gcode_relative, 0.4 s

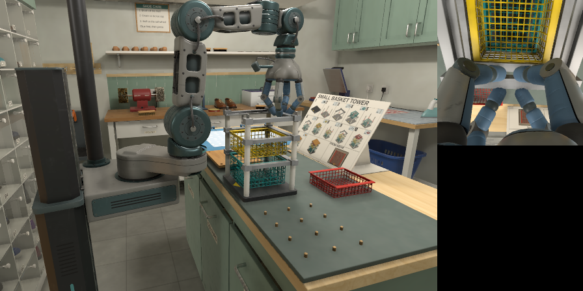R 480 -145 256, -2 0 -100, 78 63 -2, 25, tips 0 -21 156, 20 0 156, 0 24 154, -22 0 156. Base. Camera -86 -868 391, 42 87 -26, 90 -43 -1

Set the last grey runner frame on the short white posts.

G91 G1 X0.1 Y0.4 Z-2.1 A0.0 B0.0 C0.0 S26.9
M100 (thumb) 1.0 -23.5 11.4
M100 (index) 26.8 5.0 14.2
M100 (middle) 6.0 27.2 15.0
M100 (ring) -38.3 4.0 25.1
